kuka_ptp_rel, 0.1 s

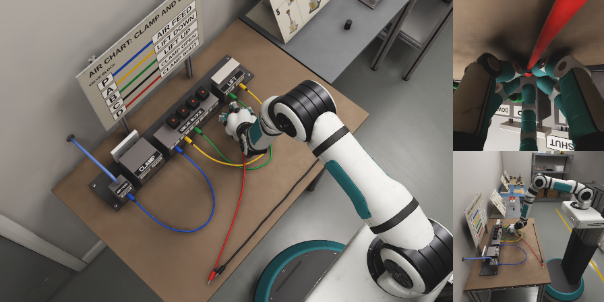R joints 10 72 96 26 -36 -43, 684 -174 872, 63 -37 -68, 77 23 59, 20, tips 0 -17 146, 17 -4 146, 11 15 147, -11 15 147, -18 -6 147. Torso joints 892. Base. Camera 240 367 2264, 25 -28 -93, -75 -66 0

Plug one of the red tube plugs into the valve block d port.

PTP_REL {A1 -0.01, A2 -0.31, A3 0.24, A4 0.05, A5 0.06, A6 -0.05}
GRIP(14.3)
SET_thumb({thumb_x 0.0, thumb_y 4.1, thumb_z -2.0})
SET_index({index_x -5.2, index_y 1.8, index_z -2.8})
SET_middle({middle_x -2.1, middle_y -2.7, middle_z -3.2})
SET_ring({ring_x 1.8, ring_y -2.6, ring_z -2.4})
SET_little({little_x 2.9, little_y 0.9, little_z -2.9})
